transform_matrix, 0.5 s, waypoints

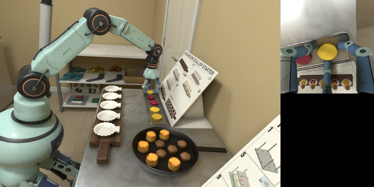R 494 272 19, 0 0 -100, 67 75 0, 56, tips 0 -36 146, 31 18 147, -31 18 147. Base. Camera 385 -740 466, 5 91 -42, 100 -2 7
matrix: -0.746 0.666 0.001 0.494 0.666 0.746 0.001 0.272 0.000 0.001 -1.000 0.019; gripper: 0.056; thumb: 0.000 -0.036 0.146; index: 0.031 0.018 0.147; middle: -0.031 0.018 0.147
base: 0.000 0.000 0.000

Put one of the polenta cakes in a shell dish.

matrix: -0.746 0.666 0.001 0.494 0.666 0.746 0.002 0.272 0.000 0.002 -1.000 0.019; gripper: 0.029; thumb: 0.000 -0.029 0.146; index: 0.023 0.014 0.146; middle: -0.023 0.014 0.146
